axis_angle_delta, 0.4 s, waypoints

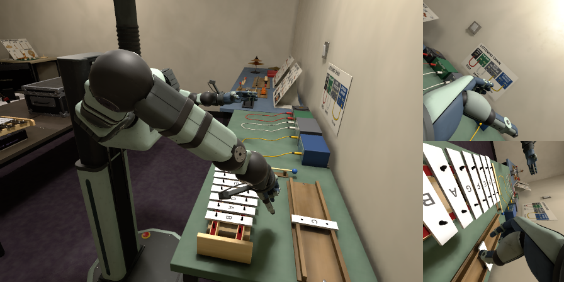R 520 -192 99, 43 2 -90, 1 100 2, 21, tips 13 16 105, 13 63 106, 5 37 61, -8 34 54. L 403 329 249, 68 -72 15, -72 -69 -4, 81, tips 13 10 103, 18 -89 104, 3 -89 105, -11 -90 102. Base. Camera 458 -742 528, -17 89 -43, 98 20 2

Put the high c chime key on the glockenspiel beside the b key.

right position: 8.7 3.0 -0.6; rotation: -0.66 0.05 -0.75 0.8; gripper: 2.0; thumb: 0.0 0.0 0.0; index: 0.0 -0.1 0.0; middle: 0.0 0.0 0.1; ring: 0.0 0.0 0.1
left position: 0.0 0.0 0.0; rotation: -0.54 -0.65 -0.53 0.1
base: 0.0 0.0 0.0
